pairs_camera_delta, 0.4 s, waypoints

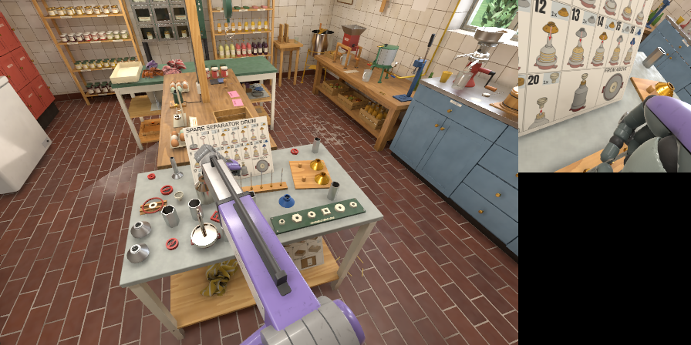R -131 24 1055, 0 75 67, 71 -47 52, 0, tips 18 39 103, 20 53 103, 7 34 82, -8 31 74, -17 31 66. Base. Camera 833, 0 -74 -67

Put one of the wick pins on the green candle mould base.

position x=+0 y=-1 z=-1 rotation rx=-0.1 ry=-0.4 rz=+0.1 thumb thumb_x=+0 thumb_y=+4 thumb_z=-2 index index_x=+0 index_y=-4 index_z=-2 middle middle_x=+0 middle_y=-2 middle_z=-7 ring ring_x=+0 ring_y=-2 ring_z=-6 little little_x=+1 little_y=-1 little_z=-6
